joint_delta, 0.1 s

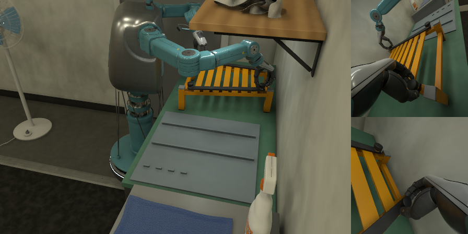R joints 99 66 -84 88 80 -58 15, 603 -397 153, -1 -1 -100, 99 17 -1, 30, tips 15 24 124, 24 69 125, 7 69 125. L joints 95 23 -81 129 64 -72 45, 363 -38 151, 0 1 -100, -46 89 1, 31, tips 14 -24 124, 24 -70 126, 6 -70 125. Torso joints 235. Base. Camera 70 -1638 852, 8 82 -57, 99 -10 -1

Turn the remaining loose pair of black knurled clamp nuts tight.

R471471546381697475130499t500502500i500498500m500499500 L507436486532401339786498t501497500i500503500m500502500 B500500500
